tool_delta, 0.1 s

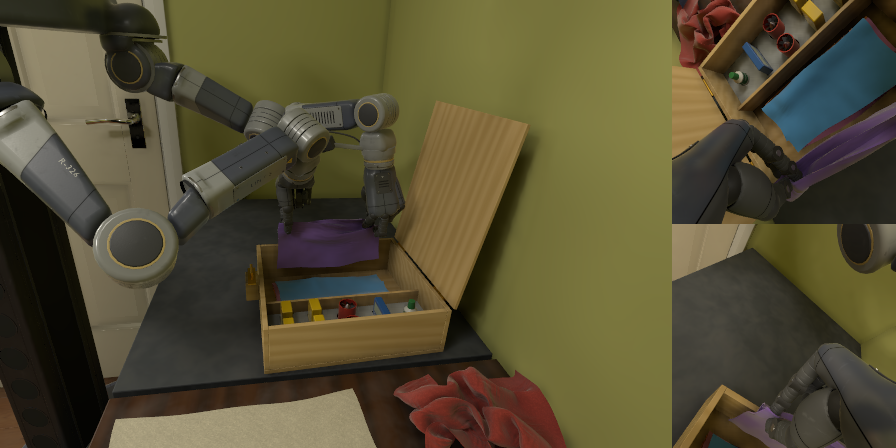R -87 329 741, 0 100 0, -22 0 98, 2, tips 15 26 124, 19 40 121, 7 45 63, -10 43 56, -22 42 51. L 92 329 762, -2 83 55, -25 -54 80, 0, tips 12 -44 121, 26 -47 124, 6 -63 123, -10 -43 56, -22 -42 51. Base. Camera 469, 2 40 92, 100 -5 0

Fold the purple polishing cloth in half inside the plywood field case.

R501501500500500500498t502514497i501493496m500499501r500500500l501499500 L499501500t506486494i493511494m500504499r500500500l501500500 B500500500
